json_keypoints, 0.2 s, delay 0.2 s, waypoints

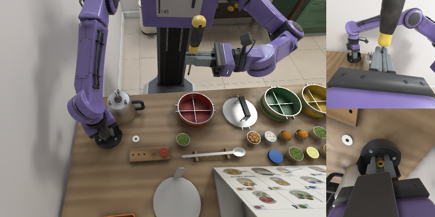R 662 -259 59, 0 0 -100, 59 -81 0, 20. L 505 21 299, -2 -100 -1, -100 2 0, 5. Base. Camera 896 -50 674, -50 -1 -87, -3 100 1
{"right": {"points": [662.5, -259.4, 178.9, 650.7, -243.1, 58.9, 674.3, -275.5, 58.9]}, "left": {"points": [507.6, 140.7, 299.6, 492.6, 21.0, 298.7, 517.4, 20.5, 298.6]}, "base": [0.0, 0.0, 0.000]}

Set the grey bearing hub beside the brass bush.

{"right": {"points": [661.9, -259.5, 152.2, 655.9, -251.2, 32.2, 667.5, -267.5, 32.2]}, "left": {"points": [506.8, 141.1, 301.9, 495.2, 21.3, 299.3, 515.2, 21.0, 299.3]}}
